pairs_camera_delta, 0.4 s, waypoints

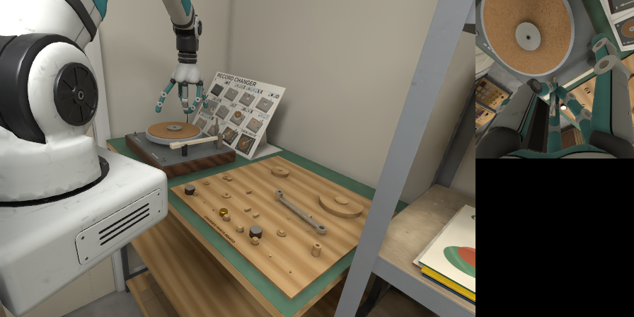R -171 -168 934, -8 91 40, 60 37 -71, 2, tips 0 -9 146, 90 -29 145, 5 7 146, -6 7 147, -90 -29 145. Base. Camera 436, 8 -91 -41

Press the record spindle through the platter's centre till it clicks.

position x=-57 y=-18 z=+71 rotation rx=+0.4 ry=+0.0 rz=+0.2 grip=-2 thumb thumb_x=+0 thumb_y=+10 thumb_z=-6 index index_x=+0 index_y=+0 index_z=+0 middle middle_x=-6 middle_y=-8 middle_z=-6 ring ring_x=+6 ring_y=-9 ring_z=-7 little little_x=+1 little_y=+0 little_z=+0
